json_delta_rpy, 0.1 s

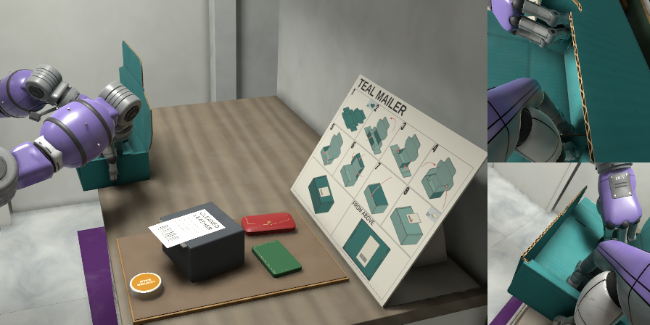R 515 -110 29, 0 -5 -100, -11 99 -5, 24, tips 16 27 123, 21 65 125, 4 67 124, -13 64 121. L 536 83 29, 52 35 -78, -55 83 0, 0, tips 13 -39 124, 21 -50 126, 3 -51 124, -12 -51 120. Base. Camera 452 -1326 633, 27 86 -44, 95 -30 0

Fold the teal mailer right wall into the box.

{"right": {"position": {"x": 0.0, "y": -0.4, "z": 0.2}, "grip": 0.06, "index": {"index_x": 0.6, "index_y": -1.9, "index_z": -0.3}}}
